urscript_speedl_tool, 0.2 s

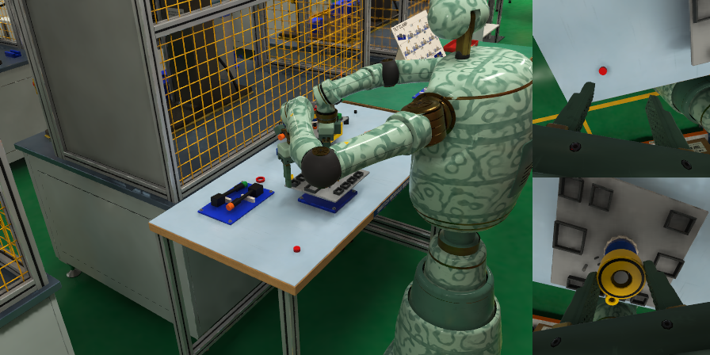R 142 820 1614, -1 100 1, 14 -1 99, 52. L 42 780 1378, -1 100 0, 91 1 41, 62. Base. Camera 990, -3 49 87, 100 7 0

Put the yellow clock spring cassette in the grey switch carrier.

speedl(in_tool([0.002, 0.000, 0.044, 0.00, 0.00, 0.00]), a=5) # right
rq_move(157) # right
speedl(in_tool([0.000, 0.000, 0.000, 0.00, 0.00, 0.00]), a=5) # left
rq_move(113) # left
set_base([0.000, 0.000, 0.00])
